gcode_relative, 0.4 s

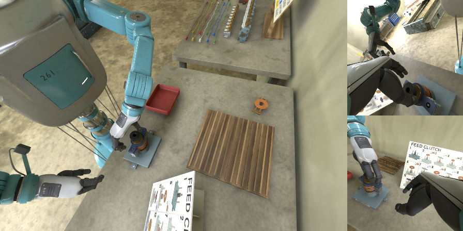R 454 -228 151, -5 50 -87, 99 14 2, 22, tips 15 21 124, 16 73 125, 6 44 75. L 468 -70 132, 1 0 -100, 24 97 0, 63, tips 13 -3 124, 21 -81 126, 4 -82 125. Base. Camera 769 -186 638, -33 45 -83, 87 48 -9

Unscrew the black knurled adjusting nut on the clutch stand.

T1 G91 G1 X0.0 Y0.0 Z0.0 A0.0 B0.0 C0.0 S22.3
T2 G91 G1 X8.3 Y21.2 Z-0.1 A0.1 B0.1 C-6.9 S52.5
T2 M100 (thumb) -2.5 -2.9 0.0
